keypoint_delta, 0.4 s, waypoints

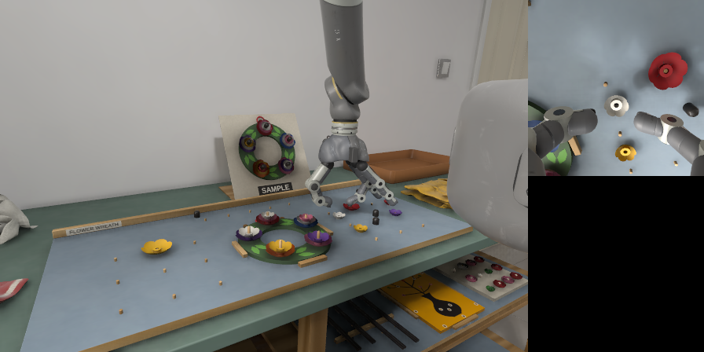R 187 273 727, 0 100 -1, 98 0 18, 38, tips 0 -32 158, 30 122 159, 0 29 161, -30 124 157. Base. Camera 327, 0 27 96, 100 0 0

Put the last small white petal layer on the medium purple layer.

R500533499501500504501500500t500500500i500503497m500500500r500500500 B500500500
